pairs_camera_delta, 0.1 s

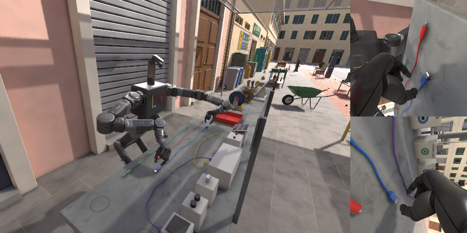R -89 257 949, -42 87 -26, 83 25 -49, 15, tips 15 25 124, 15 68 125, 6 43 74, -10 41 66, -21 39 60. L 295 53 1506, -41 87 -26, 84 25 -48, 16, tips 15 -25 124, 16 -68 125, 6 -44 74, -10 -40 66, -22 -39 59. Base. Camera 653, 5 -92 -38

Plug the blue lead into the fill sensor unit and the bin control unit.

R: position x=-2 y=+27 z=+11 rotation rx=+0.1 ry=-0.4 rz=-0.1 grip=-4 thumb thumb_x=+0 thumb_y=+4 thumb_z=-1 index index_x=+0 index_y=-4 index_z=-1 middle middle_x=+0 middle_y=+0 middle_z=+0 ring ring_x=+0 ring_y=+0 ring_z=-1 little little_x=+0 little_y=+0 little_z=-1 | L: position x=-4 y=+27 z=+12 rotation rx=+0.0 ry=+0.0 rz=-0.1 grip=-4 thumb thumb_x=+0 thumb_y=-4 thumb_z=+0 index index_x=+0 index_y=+4 index_z=-1 middle middle_x=+0 middle_y=+0 middle_z=-1 ring ring_x=+0 ring_y=+0 ring_z=+0 little little_x=+0 little_y=+0 little_z=+0 | base forward=+0 left=+0 turn_left=+0.0
